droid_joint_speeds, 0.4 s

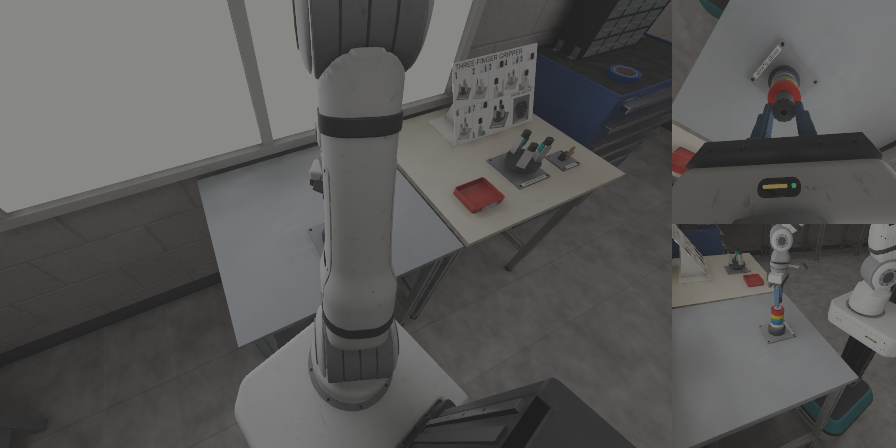R joints 35 15 130 0 35 -160, 372 -217 174, 0 0 -100, 82 58 0, 30. Torso joints 532. Camera -19 103 755, 46 -38 -80, -64 -77 0

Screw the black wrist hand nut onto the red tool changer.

[0.00, 0.01, -0.01, 0.00, -0.01, 0.00, 0.85, 0.000]
